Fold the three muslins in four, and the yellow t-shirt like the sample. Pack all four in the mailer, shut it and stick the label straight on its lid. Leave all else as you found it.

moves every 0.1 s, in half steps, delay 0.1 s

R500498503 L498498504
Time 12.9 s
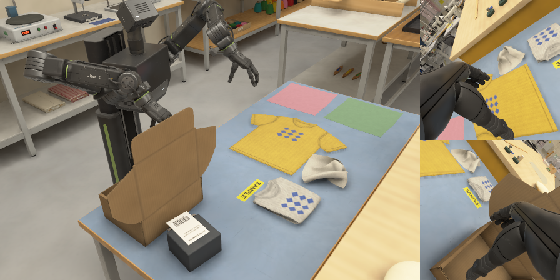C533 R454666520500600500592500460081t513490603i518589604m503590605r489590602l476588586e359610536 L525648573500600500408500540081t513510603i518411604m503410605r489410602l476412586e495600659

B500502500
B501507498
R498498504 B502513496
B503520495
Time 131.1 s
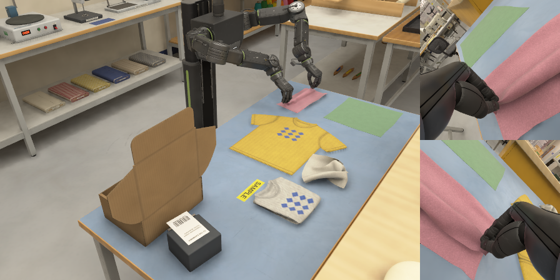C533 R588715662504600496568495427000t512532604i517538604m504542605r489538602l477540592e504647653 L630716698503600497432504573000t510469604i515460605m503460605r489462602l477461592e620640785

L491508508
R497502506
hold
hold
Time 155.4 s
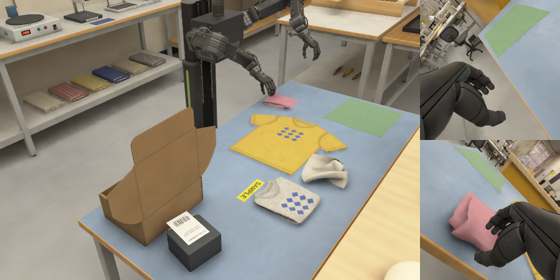C533 R569713682514598488574481435040t513513604i518566605m503565605r490566602l477567592e501636654 L629685725500600500425500566040t513487605i517435606m503434606r489434602l477432592e617625816

R491430470512500513500
R487432457511500512500
R485438449510500510500
R483446444508500509500
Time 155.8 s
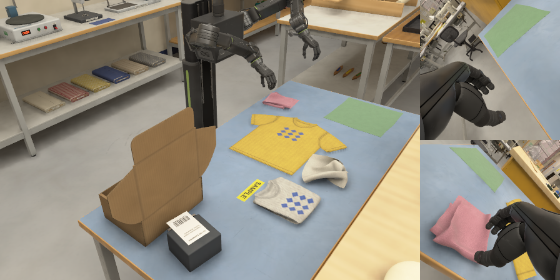C533 R568701678507600495575491434040t513513604i518566605m503565605r490566602l477567592e491627654 L629685726500600500425500566040t513487605i517435606m503434606r489434602l477432592e617625816

R486454447507500507500e441504492
R489464456504500507500e454508491
R490472466503500506500
R492482480
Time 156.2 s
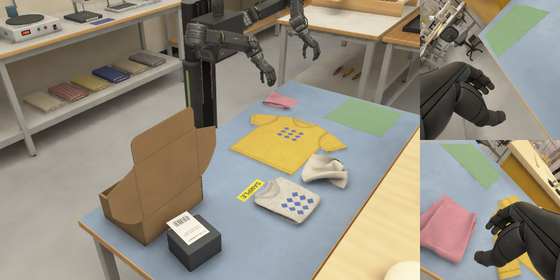C533 R565692668502600500575498434040t513513604i518566605m503565605r490566602l477567592e480626654 L629685725500600500425500566040t513487605i517435606m503434606r489434602l477432592e617625816

hold
R499496499500500500500
R499500501
R499500501
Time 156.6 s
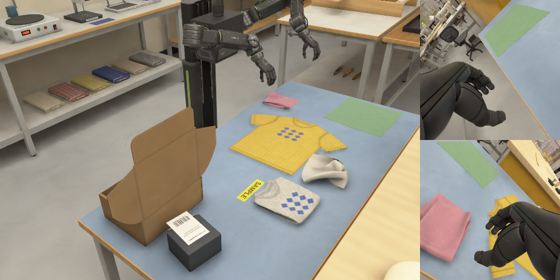C533 R564690666500600500575500434040t513513604i518566605m503565605r490566602l477567592e478626653 L629685725500600500425500566040t513487605i517435606m503434606r489434602l477432592e617625816

hold
B506500500
B517500500
B528500500
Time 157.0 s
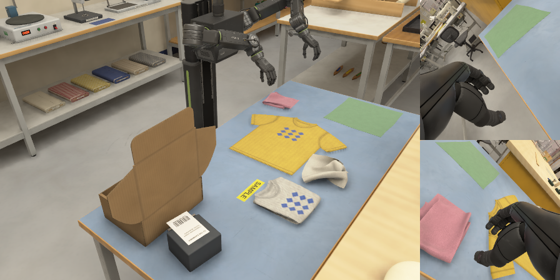C533 R564690666500600500575500434040t513513604i518566605m503565605r490566602l477567592e478626653 L629685725500600500425500566040t513487605i517435606m503434606r489434602l477432592e618625815

B538500500
B546499500
B550499500
B550500500
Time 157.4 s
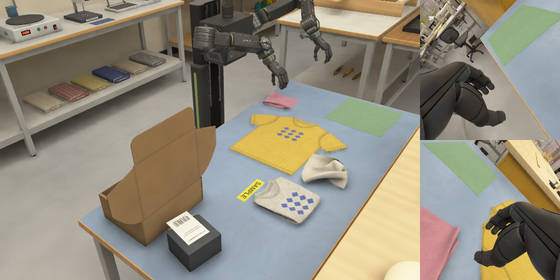C533 R579690653500600500575500434040t513513604i518566605m503565605r490566602l477567592e490626642 L644685713500600500425500566040t513487605i517435606m503434606r489434602l477432592e630625804

B549500500
B544500500
B537500500
B527500500
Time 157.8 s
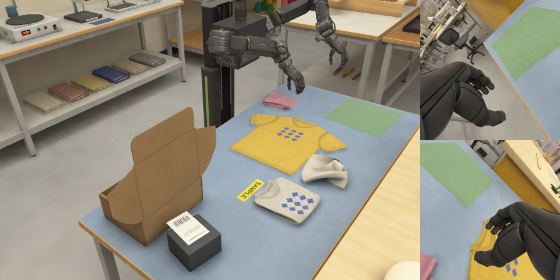C533 R594690639500600500575500434040t513513604i518566605m503565605r490566602l477567592e506626629 L659685699500600500425500566040t513487605i517435606m503434606r489434602l477432592e645625791

B516499500
hold
hold
hold
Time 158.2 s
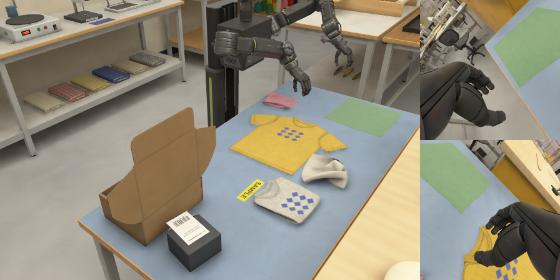C533 R598690635500600500575500434040t513513604i518566605m503565605r490566602l477567592e512626623 L663685695500600500425500566040t513487605i517435606m503434606r489434602l477432592e651625786

hold
hold
hold
hold
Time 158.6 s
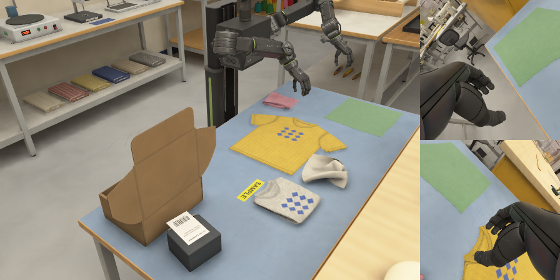C533 R598690635500600500575500434040t513513604i518566605m503565605r490566602l477567592e512626623 L663685695500600500425500566040t513487605i517435606m503434606r489434602l477432592e651625785

hold
hold
hold
R514504495 L506504489
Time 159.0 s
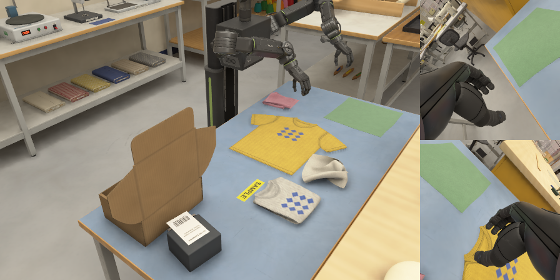C533 R598690636500600500575500434040t513513604i518566605m503565605r490566602l477567592e512626623 L663685695500600500425500566040t513487605i517435606m503434606r489434602l477432592e651625786

R530508488 L514510474
R552512479 L524516456
R566516471 L532522443
R580520466499502499500e575508507 L536526433500502500500
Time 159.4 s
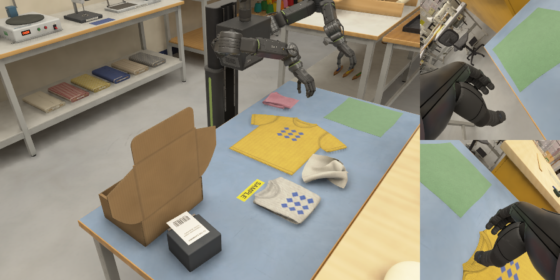C533 R605692633500600500575500434040t513513604i518566605m503565605r490566602l477567592e516627623 L666687690500600500425500566040t513487605i517435606m503434606r489434602l477432592e652626781

R588522462e583514510 L539528425499502499500
R593524462e587516514 L542530422
R593524462 L544532421
R593524462499502499500 L542532419499502499500e494530412
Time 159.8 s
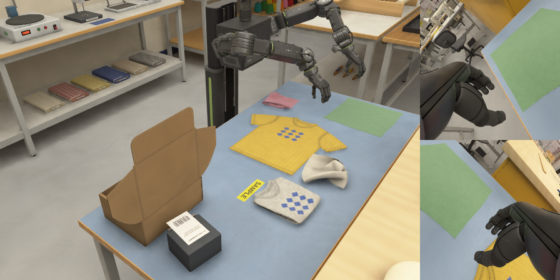C533 R621696626500600500575501434040t513513604i518566605m503565605r490566602l477567592e530628625 L674693676500600501425499566040t513487605i517435606m503434606r489434602l477432592e653628767

R593526459 L542532419e492536412
R595528461 L544534421e487544410
R592530461497502497500 L542538422497502497500e483552412
R588538462 L542546428e480564412
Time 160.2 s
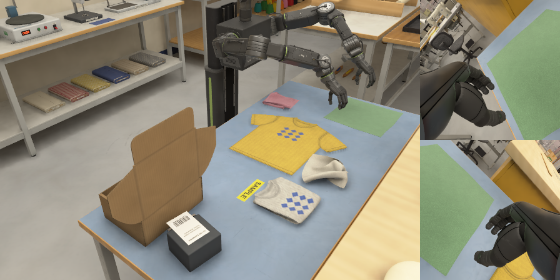C533 R638701618499600501574501433040t513513604i518566605m503565605r490566602l477567592e546634629 L682699662499600501426499567040t513487605i517435606m503434606r489434602l477432592e652634752

R580544463497504497500 L539554433497502497500e475570414
R566554468 L533564447499502499500
R549562476 L524572464
R529560484 L515566478497502497500
